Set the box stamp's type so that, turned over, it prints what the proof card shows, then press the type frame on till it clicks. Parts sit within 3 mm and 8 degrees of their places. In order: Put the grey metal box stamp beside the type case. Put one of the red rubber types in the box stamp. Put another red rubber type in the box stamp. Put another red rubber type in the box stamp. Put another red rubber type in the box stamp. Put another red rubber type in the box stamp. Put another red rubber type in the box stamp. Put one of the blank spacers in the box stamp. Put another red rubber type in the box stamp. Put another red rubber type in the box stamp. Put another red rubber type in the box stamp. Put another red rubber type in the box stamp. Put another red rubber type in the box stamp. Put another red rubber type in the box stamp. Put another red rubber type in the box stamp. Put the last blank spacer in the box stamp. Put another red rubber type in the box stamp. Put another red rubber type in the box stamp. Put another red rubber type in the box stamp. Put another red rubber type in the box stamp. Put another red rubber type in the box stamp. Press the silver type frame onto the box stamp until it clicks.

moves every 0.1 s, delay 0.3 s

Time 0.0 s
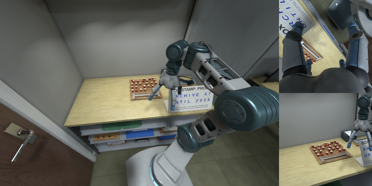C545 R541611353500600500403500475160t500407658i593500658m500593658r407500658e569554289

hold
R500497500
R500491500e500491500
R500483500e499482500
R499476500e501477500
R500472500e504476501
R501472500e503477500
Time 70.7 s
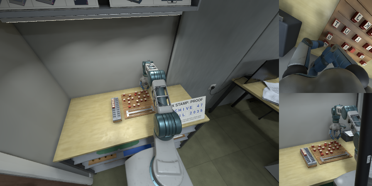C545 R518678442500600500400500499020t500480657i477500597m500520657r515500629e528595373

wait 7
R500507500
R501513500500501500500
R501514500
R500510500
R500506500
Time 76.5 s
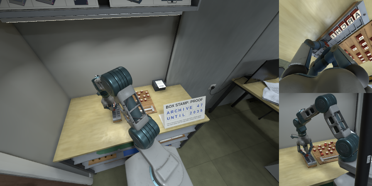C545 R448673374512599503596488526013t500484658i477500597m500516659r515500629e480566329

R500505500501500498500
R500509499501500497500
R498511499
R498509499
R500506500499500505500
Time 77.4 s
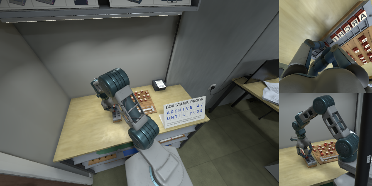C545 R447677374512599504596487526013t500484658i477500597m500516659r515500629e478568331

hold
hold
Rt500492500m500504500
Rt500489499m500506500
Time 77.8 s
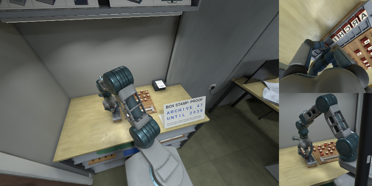C545 R448678374505600502596494526013t500484658i477500597m500516659r515500629e482567332

Rt500488499m500507500
Rt500497500m500503500
Rt500504500m500500499
Rt500507500m500498499
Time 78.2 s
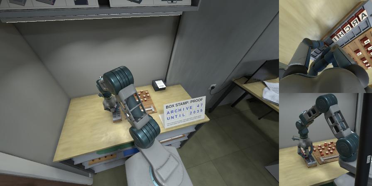C545 R448678374505600502596494526021t500478658i477500597m500518658r515500629e482567332

hold
Rt500503500
hold
hold
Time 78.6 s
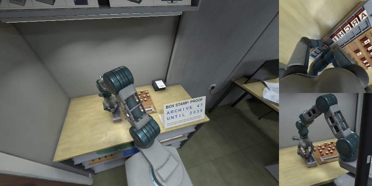C545 R448678374505600502596494526025t500477657i477500597m500521658r515500629e482567332

hold
R500496500
R501492500
R502490501
R504491502
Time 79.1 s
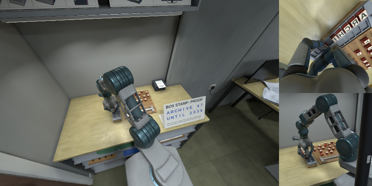C545 R448678374505600502596494526021t500480657i477500597m500520658r515500629e482567332

R512495506
R523498511499500501500
R537500518499500502500
R547500522499500503500
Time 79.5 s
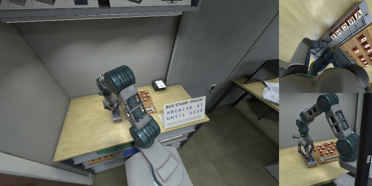C545 R449674375505600502596494527021t500480657i477500597m500520658r515500629e483566331

R550500523499499503500
R547501522499499502500
R538505518
R526510513500500501500
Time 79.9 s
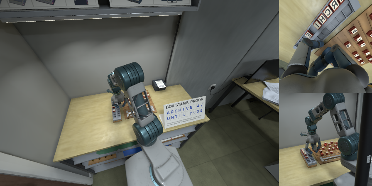C545 R465674383502600501596498527021t500480657i477500597m500520658r515500629e492564334

R514512506
R506510502
R501505500500500500500
R500502500
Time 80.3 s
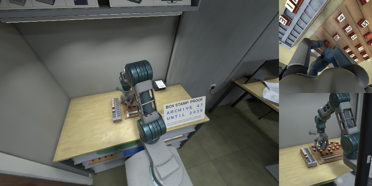C545 R479677389500600500596500527021t500480657i477500597m500520658r515500629e502564340

hold
hold
hold
R500506500
R500512500500499500500
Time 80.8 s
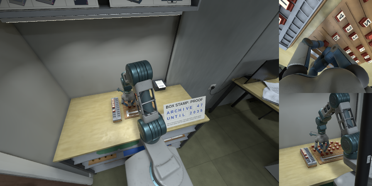C545 R480679390500600500596500528021t500480657i477500597m500520658r515500629e502565341

R500513500
R500511500
hold
R500502500
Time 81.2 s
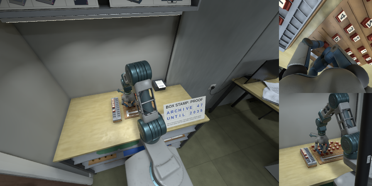C545 R480682389500600500596500528021t500480657i477500597m500520658r515500629e501566343

hold
hold
Rt500504500m500496500
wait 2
Rt500504499m500495499
